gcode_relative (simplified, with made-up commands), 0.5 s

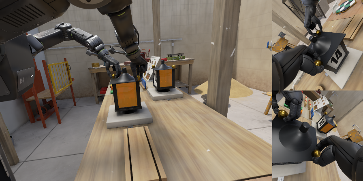R 548 -40 220, -2 0 -100, 78 63 -2, 17, tips 11 25 104, 20 55 105, 6 55 105, -8 34 52, -17 33 48. L 472 106 220, -2 1 -100, -80 61 2, 16, tips 14 -25 104, 19 -53 105, 5 -55 105, -9 -33 53, -18 -33 48. Base. Camera 292 -609 339, 38 88 -28, 91 -41 -8

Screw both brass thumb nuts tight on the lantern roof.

T1 G91 G1 X0.4 Y0.5 Z-0.1 A-0.1 B-0.2 C-48.0 S2.4
T1 M100 (thumb) 0.4 -0.4 0.4
T1 M100 (ring) -0.4 0.0 -2.6
T1 M100 (little) 0.1 0.2 -2.9
T2 G91 G1 X0.1 Y0.5 Z0.4 A-0.2 B-0.3 C-48.0 S1.7
T2 M100 (thumb) -1.4 1.1 0.5
T2 M100 (ring) 0.2 0.1 -2.3
T2 M100 (little) -0.3 -0.1 -2.6
